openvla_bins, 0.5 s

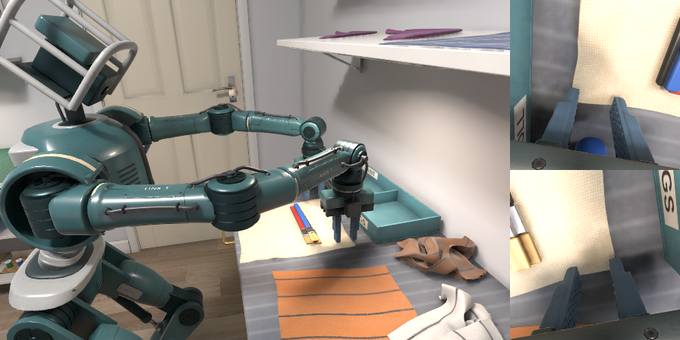R 219 158 791, 8 91 40, 99 -12 9, 29. L 182 75 1007, 8 92 39, -99 12 -10, 32. Base. Camera 498, -7 -92 -39

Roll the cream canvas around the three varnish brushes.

129 134 130 128 128 128 68 128 134 130 128 128 128 75 128 128 128
